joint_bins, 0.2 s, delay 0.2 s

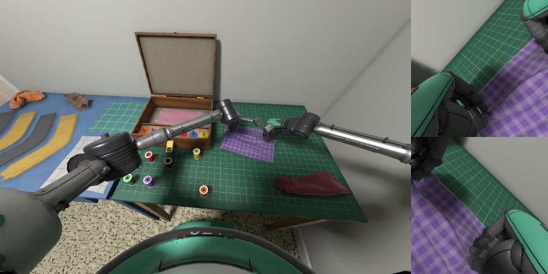R joints 61 69 -83 107 41 -42 54, 500 -282 44, 1 3 -100, 100 7 1, 0, tips 15 34 124, 21 48 125, 4 47 125, -13 47 122, -28 49 109. L joints 59 5 -74 75 27 -64 48, 530 -126 60, 0 -2 -100, -93 38 0, 0, tips 15 -42 122, 21 -56 124, 4 -56 125, -12 -53 122, -28 -55 110. Torso joints 300. Base. Head 0 48. Camera 108 0 549, 61 0 -79, 0 -100 0

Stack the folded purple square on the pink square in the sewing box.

129 130 129 131 129 128 127 0 128 128 128 128 128 128 128 128 128 128 128 128 128 128 128 128 128 128 130 127 127 129 0 128 128 128 128 128 128 128 128 128 128 128 128 128 128 128 128 128 128 128 128 128
